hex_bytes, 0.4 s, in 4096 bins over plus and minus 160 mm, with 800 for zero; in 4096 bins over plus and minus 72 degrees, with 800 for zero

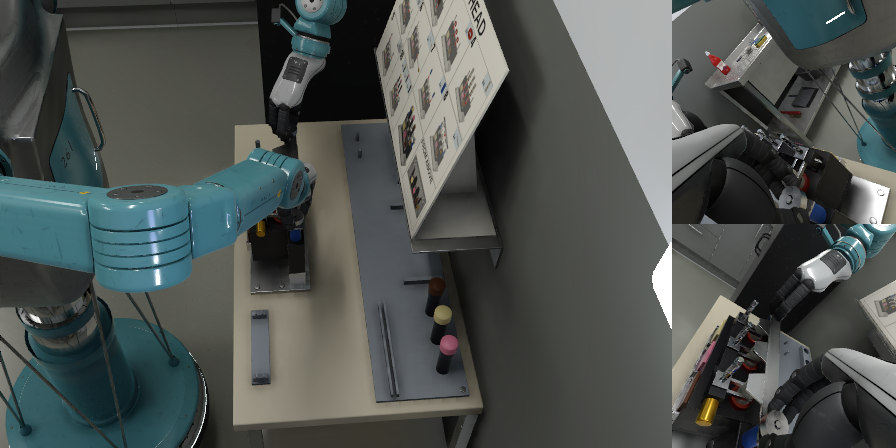R -50 897 765, 0 100 0, 33 0 94, 19, tips 15 28 124, 24 62 125, 6 63 125. L -68 896 968, 0 100 0, 40 0 92, 18, tips 16 -30 124, 24 -63 126, 6 -64 125. Base. Camera 1075, 1 77 64, 100 -2 0

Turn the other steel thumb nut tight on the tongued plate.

8127F580A8068059CFF508008008008008008008008008007F58048018067FF9D3F6B800800800800800800800800800800800800
